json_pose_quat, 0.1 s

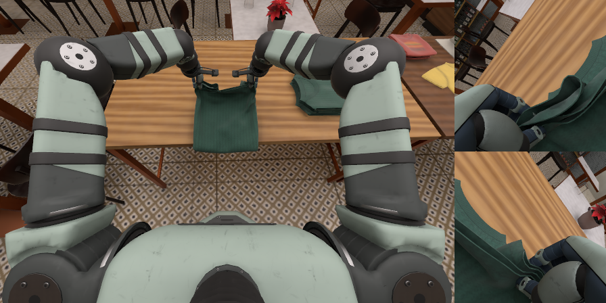R 662 -97 917, -7 -2 -100, 100 3 -7, 0, tips 13 39 101, 19 49 106, 3 46 104, -10 42 103. L 656 110 921, -7 0 -100, -100 -2 7, 0, tips 14 -37 102, 19 -50 106, 3 -49 105, -10 -43 102. Base. Head 0 63. Camera 119 0 1399, 45 0 -89, 0 -100 0
{"right": {"position": [0.662, -0.097, 0.917], "rotation": [0.019, -0.696, -0.717, 0.033], "gripper": 0.000, "thumb": [0.013, 0.039, 0.101], "index": [0.019, 0.049, 0.106], "middle": [0.003, 0.046, 0.104], "ring": [-0.010, 0.042, 0.103]}, "left": {"position": [0.656, 0.110, 0.921], "rotation": [0.025, 0.714, -0.699, -0.028], "gripper": 0.000, "thumb": [0.014, -0.037, 0.102], "index": [0.019, -0.050, 0.106], "middle": [0.003, -0.049, 0.105], "ring": [-0.010, -0.043, 0.102]}, "base": [0.000, 0.000, 0.000], "head": [-0.002, 1.100]}

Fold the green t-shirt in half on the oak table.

{"right": {"position": [0.671, -0.096, 0.895], "rotation": [0.024, -0.695, -0.717, 0.038], "thumb": [0.018, 0.067, 0.083], "index": [0.016, 0.025, 0.094], "middle": [0.004, 0.038, 0.100], "ring": [-0.010, 0.042, 0.102]}, "left": {"position": [0.666, 0.110, 0.899], "rotation": [0.032, 0.714, -0.699, -0.031], "thumb": [0.018, -0.066, 0.084], "index": [0.016, -0.027, 0.094], "middle": [0.004, -0.037, 0.099]}}
